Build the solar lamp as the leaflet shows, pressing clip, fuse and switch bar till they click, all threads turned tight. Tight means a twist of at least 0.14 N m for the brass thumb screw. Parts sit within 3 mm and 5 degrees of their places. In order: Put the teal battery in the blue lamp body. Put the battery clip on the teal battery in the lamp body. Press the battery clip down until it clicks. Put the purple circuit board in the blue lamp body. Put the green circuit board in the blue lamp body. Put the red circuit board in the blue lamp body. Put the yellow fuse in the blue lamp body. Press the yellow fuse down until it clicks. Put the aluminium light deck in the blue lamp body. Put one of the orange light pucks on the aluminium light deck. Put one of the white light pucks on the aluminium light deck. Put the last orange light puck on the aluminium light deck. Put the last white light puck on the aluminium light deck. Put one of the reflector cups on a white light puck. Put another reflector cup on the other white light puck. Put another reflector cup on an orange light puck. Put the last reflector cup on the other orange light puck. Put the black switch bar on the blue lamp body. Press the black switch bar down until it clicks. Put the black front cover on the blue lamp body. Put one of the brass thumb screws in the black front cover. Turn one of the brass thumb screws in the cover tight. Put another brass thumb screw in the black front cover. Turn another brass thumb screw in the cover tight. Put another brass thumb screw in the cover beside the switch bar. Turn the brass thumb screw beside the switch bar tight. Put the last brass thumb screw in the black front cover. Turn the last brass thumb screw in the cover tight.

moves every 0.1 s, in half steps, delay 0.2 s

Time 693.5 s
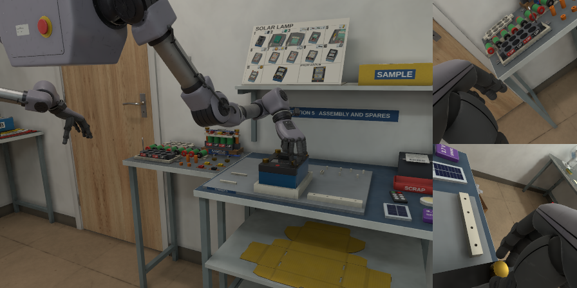C514 R566581514500600499533499405023t515529623i522568625m505566625r488542556l472539552e496532484 L358569577500600500451500413096t515512623i526395624m505394625r484394622l460398603e282500509

R498502499500496500500t500498501m500501500r500499505l500499504
R498502499500466500500t500498501r500499505l500499505
R498502499500426500500r500499506l500499505
R498502499500400500500t500499500r500499505l500499504
R499500497500392500500
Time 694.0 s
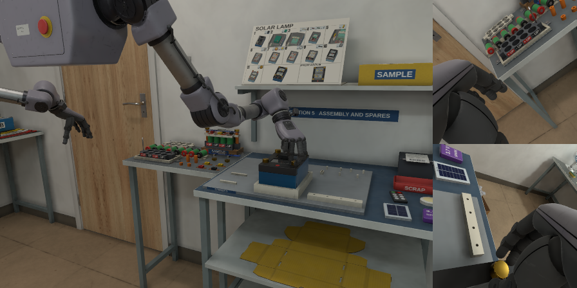C514 R566581514500600500547500412026t515527624i522568625m505567625r489541561l473538556e493535479 L358569577500600500451500413096t515512623i526395624m505394625r484394622l460398603e282500509

R501498498503394499500r500500502
R500498500503392499500r500500501
R498500499501390498500
R498500499500390500500
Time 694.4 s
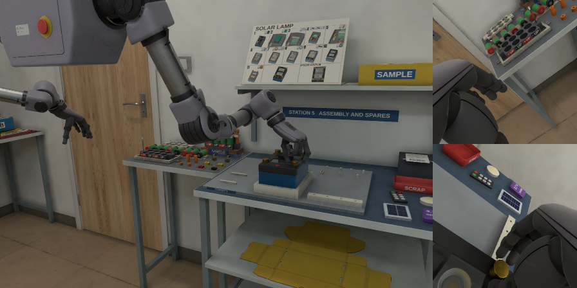C514 R565581514500600500594500467027t515526624i522568625m505567625r489540565l473537559e488541458 L358569577500600500451500413096t515512623i526395624m505394625r484394622l460398603e282499509

R501498498502392501500
R503498499502392501500
R501498498502392501500
R500498500504392502500
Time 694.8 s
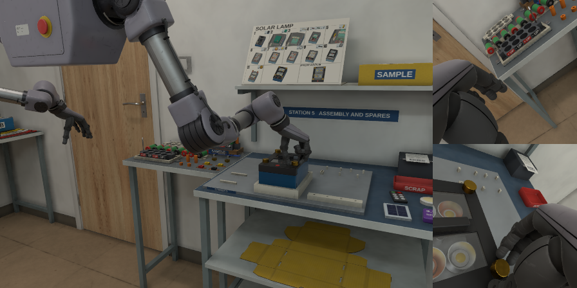C514 R565581514500600499591500542027t515526624i522568625m505567625r489540566l473537559e495536436 L358569577500600500451500413096t515512623i526395624m505394625r484394622l460398603e282499509

R501498498504394502500
R503498499502396501500
R504498500501396503500
R504498500501394503500
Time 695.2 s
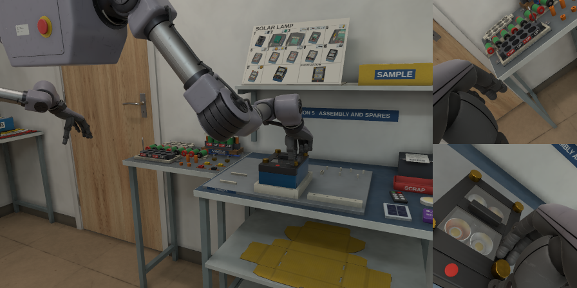C514 R565582513501600499538500593027t515526624i522568625m505567625r489540566l473537559e509524427 L358569577500600500451500413096t515512623i526395624m505394625r484394622l460398603e282499509

R504496502501392503500
R502496501501392503500
R501496503501392503500
R501498503501392503500
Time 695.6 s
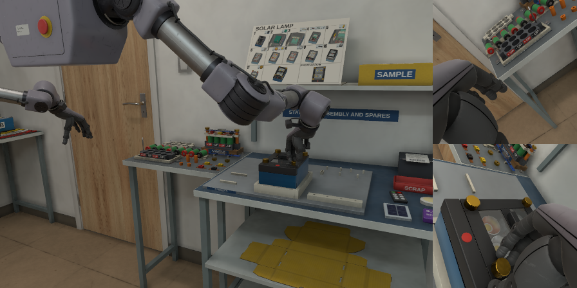C514 R566582513501600499465501593027t515526624i522568625m505567625r489540566l473537559e518520442 L358569577500600500451500413096t515512623i526395624m505394625r484394622l460398603e282500509

R500498504499394502500t500504500i500497500m500497500
R500498504497396501500i500496500m500496500
R498496504497422501500t500504500
R496494503496458503500t500504500i500501500m500501500
